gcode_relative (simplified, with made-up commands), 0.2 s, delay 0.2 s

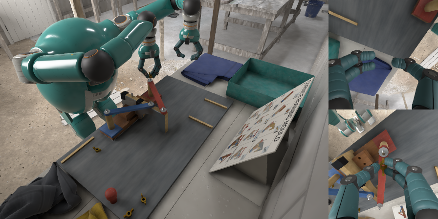R 341 126 179, 0 -1 -100, 50 87 -1, 7, tips 0 -15 146, 12 9 147, -12 8 147. L 428 305 204, 0 -1 -100, -94 -35 1, 28, tips 0 24 129, 12 -22 131, -12 -22 131. Base. Camera 871 -473 686, -45 59 -67, 81 59 -2

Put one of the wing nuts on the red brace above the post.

T1 G91 G1 X-7.0 Y5.4 Z-3.9 A0.0 B0.0 C0.0 S0.0
T2 G91 G1 X0.0 Y0.0 Z0.0 A0.0 B0.0 C0.0 S28.8
